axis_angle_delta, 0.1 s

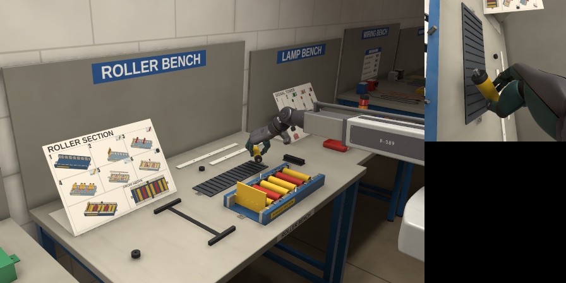R 806 -80 89, 32 -31 -89, 70 72 1, 25, tips 15 27 122, 24 67 123, 6 66 123, -8 28 65, -17 31 56. Base. Camera -115 1110 704, 66 -66 -35, -70 -71 1

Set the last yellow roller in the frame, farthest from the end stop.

position: -1.7 -0.7 0.2; rotation: -0.02 -0.01 -1.00 15.1; gripper: 1.0; thumb: 0.4 3.3 -1.5; index: -0.3 -1.8 -0.5; middle: -0.1 -1.6 -0.7; ring: 0.0 0.0 -0.2; little: 0.1 0.0 0.1
base: 0.0 0.0 0.0
